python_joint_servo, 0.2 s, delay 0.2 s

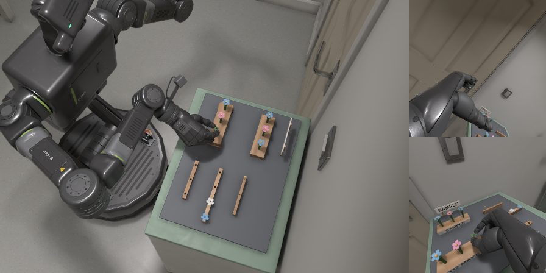R joints 112 16 -95 117 -136 85 -28, 497 79 89, 38 59 -72, 86 -50 4, 2, tips 15 34 124, 16 58 125, 6 44 72, -10 41 64, -21 39 58. L joints 18 48 79 138 93 -89 84, 285 396 291, 69 -72 -9, -72 -67 -21, 96, tips 15 12 123, 21 -106 124, 4 -106 125, -13 -107 122, -28 -104 102. Torso joints 198. Base. Camera 745 -391 1240, -21 35 -92, 85 53 1
right.servo_j([1.957, 0.275, -1.658, 2.049, -2.367, 1.487, -0.492])
right.gripper.move(0.002)
right.move_thumb(0.015, 0.034, 0.124)
right.move_index(0.016, 0.058, 0.125)
right.move_middle(0.006, 0.044, 0.072)
right.move_ring(-0.010, 0.041, 0.064)
right.move_little(-0.021, 0.039, 0.058)
left.servo_j([0.322, 0.838, 1.385, 2.404, 1.617, -1.552, 1.461])
left.gripper.move(0.096)
left.move_thumb(0.015, 0.012, 0.123)
left.move_index(0.021, -0.106, 0.124)
left.move_middle(0.004, -0.106, 0.125)
left.move_ring(-0.013, -0.107, 0.122)
left.move_little(-0.028, -0.104, 0.102)
torso.move(0.198)
base.move(0.000, 0.000, 0.000)

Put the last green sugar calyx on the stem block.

right.servo_j([1.950, 0.274, -1.664, 2.051, -2.378, 1.487, -0.486])
right.gripper.move(0.000)
right.move_thumb(0.015, 0.036, 0.123)
right.move_index(0.016, 0.057, 0.125)
right.move_little(-0.022, 0.039, 0.059)
